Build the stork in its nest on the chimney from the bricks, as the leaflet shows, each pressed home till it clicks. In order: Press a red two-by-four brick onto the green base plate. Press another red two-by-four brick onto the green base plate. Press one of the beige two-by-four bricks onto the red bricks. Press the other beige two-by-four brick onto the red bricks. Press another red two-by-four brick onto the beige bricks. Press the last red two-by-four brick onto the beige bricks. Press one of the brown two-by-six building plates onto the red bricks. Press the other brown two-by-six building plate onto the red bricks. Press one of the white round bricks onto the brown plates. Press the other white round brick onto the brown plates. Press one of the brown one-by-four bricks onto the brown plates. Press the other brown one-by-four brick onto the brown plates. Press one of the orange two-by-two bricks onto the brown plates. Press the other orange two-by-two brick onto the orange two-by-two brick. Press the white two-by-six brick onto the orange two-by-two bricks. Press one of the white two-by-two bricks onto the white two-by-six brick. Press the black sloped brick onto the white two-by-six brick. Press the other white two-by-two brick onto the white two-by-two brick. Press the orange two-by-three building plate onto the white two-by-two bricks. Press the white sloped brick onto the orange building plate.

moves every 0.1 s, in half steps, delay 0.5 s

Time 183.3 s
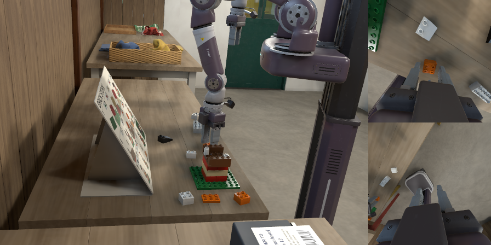C520 R564551664500600500555500583037e590438630 L531625534500600500454500589047e517500539

hold
hold
L502498500500500500460
L502498500500500500460
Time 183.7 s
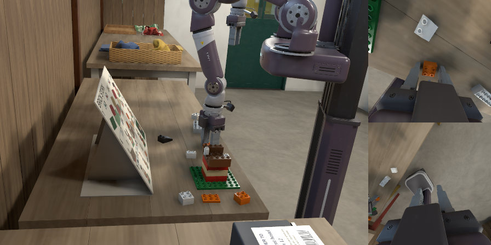C520 R564551664500600500555500583037e590438630 L531626534500600500454500589047e517501539

L502498498500500500469
hold
hold
hold
L502482498
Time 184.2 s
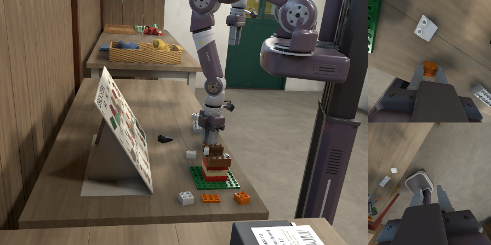C520 R564551664500600500555500583037e590438630 L531626534500600500454500589030e517501539

L502460494
L502444484
L502434470500502500500
L501428454500506500500
L501430438500510500500
L501438424498516500500
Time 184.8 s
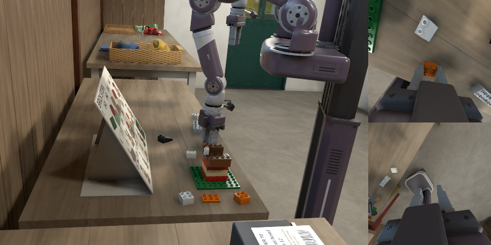C520 R564551664500600500555500583037e590438630 L531623534500600500454500589030e518497538

L501450416498518500500
L503460410498520498500
L502472406498522498500
L502486404498522500500
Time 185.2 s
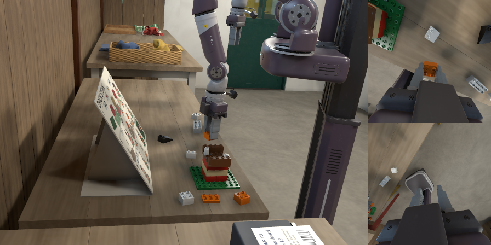C520 R564551664500600500555500583037e590438630 L531609527499600501456499590030e519481526

L502498404496520500500
L503508416496516500500
L503512430498512500500
L501512454498508500500
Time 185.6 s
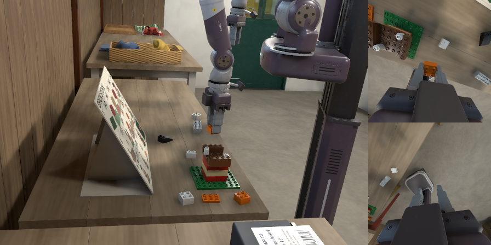C520 R564551663500600500555500583037e590438630 L531599511500600501468499595030e522473509

L502512474
L500506488
hold
hold
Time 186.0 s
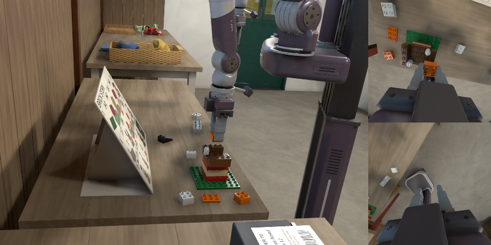C520 R564551663500600500555500583037e590438630 L531599489499600501483499599030e529473485

hold
hold
hold
hold
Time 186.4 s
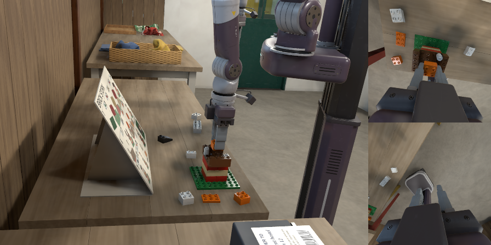C520 R564551663500600500555500583037e590438630 L531601484500600500485500599030e529474482

L502506500
L502514500
L502522500
L502526500
L500522500
L502516502
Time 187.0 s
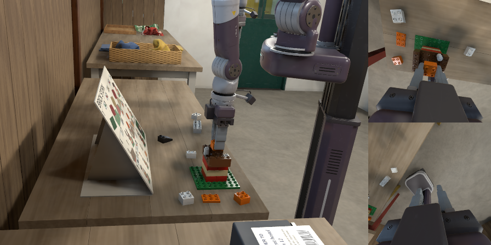C520 R564551663500600500555500583037e590438630 L531601484500600500485500599030e529475482

L502508500
hold
hold
hold
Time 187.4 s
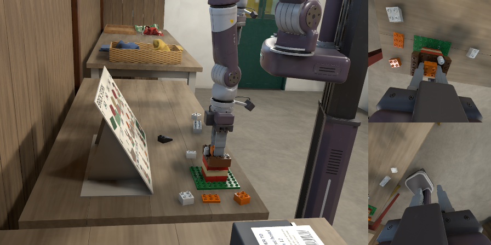C520 R564551663500600500555500583037e590438630 L531606484500600500485500599030e528479481

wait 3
L502510500
L502518500
L502516500
hold
L502508500
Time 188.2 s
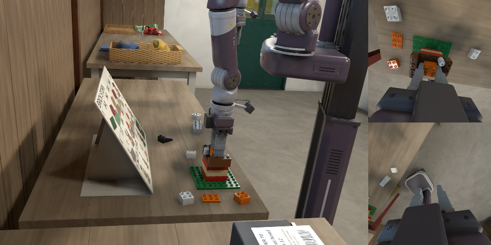C520 R564551663500600500555500583037e590438630 L531608484500600500485500599030e527481481

L502504500
L502502500
hold
hold
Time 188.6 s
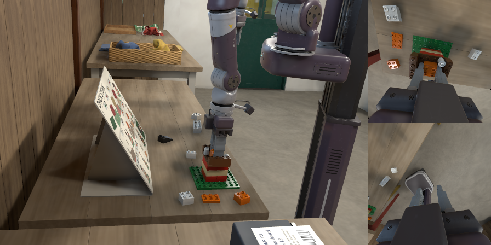C520 R564551664500600500555500583037e590438630 L531608484500600500485500599030e527482481

L502502500500500500510
L502502500500500500507
hold
hold
hold
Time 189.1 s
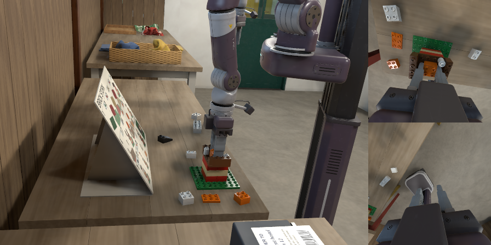C520 R564551663500600500555500583037e590438630 L531608484500600500485500599030e527482481

hold
L502480500
L504460496
L510444486
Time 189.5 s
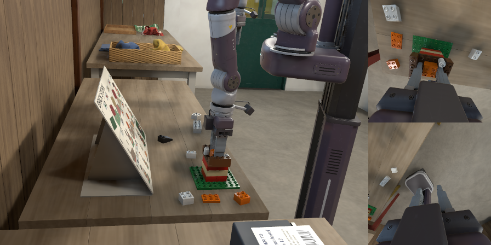C520 R564551663500600500555500583037e590438630 L531609484500600500485500599037e527483481

L518438472500498500500
L529452450500492498500
L541478429500486498500
L545510423500480500500
L543536425500476500500
